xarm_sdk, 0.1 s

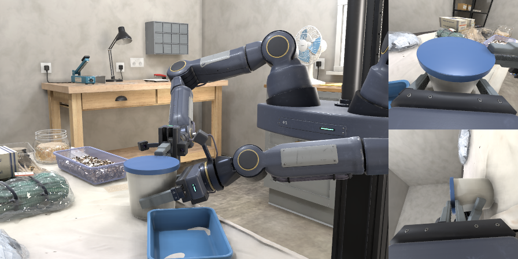R 580 -113 826, 74 67 0, 0 0 -100, 9. L 628 -67 760, 63 -69 -34, -74 -67 0, 102. Camera 1050 620 1042, -60 -78 -17, -79 61 0
right.set_servo_cartesian([580.3, -113.2, 826.1, -90.0, -0.1, -47.8])
right.set_gripper_position(72)
left.set_servo_cartesian([627.8, -67.2, 760.2, -179.7, -69.8, -47.9])
left.set_gripper_position(785)

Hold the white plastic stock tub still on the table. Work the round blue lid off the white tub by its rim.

right.set_servo_cartesian([580.4, -113.0, 830.6, -91.6, 0.2, -47.8])
right.set_gripper_position(3)
left.set_servo_cartesian([627.9, -67.0, 757.2, -179.6, -69.9, -48.0])
left.set_gripper_position(657)
